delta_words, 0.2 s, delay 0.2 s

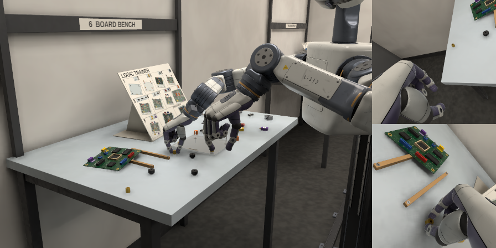R -44 418 1163, 0 100 0, -98 0 22, 1, tips 15 34 124, 17 56 126, 7 44 68, -10 40 60, -21 40 55. L 81 271 783, 0 100 0, 100 0 3, 13, tips 15 -27 124, 15 -67 126, 6 -44 74, -10 -41 66, -21 -39 60. Base. Camera 433, 0 27 96, 100 0 0

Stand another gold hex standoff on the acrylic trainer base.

R right 1 up 15 ccw 1 close 1t501512497i502488496m500500496r500501496l500501497 L right 0 close 1t500501500i500500500m500500500r500500499l499500500 B500500500
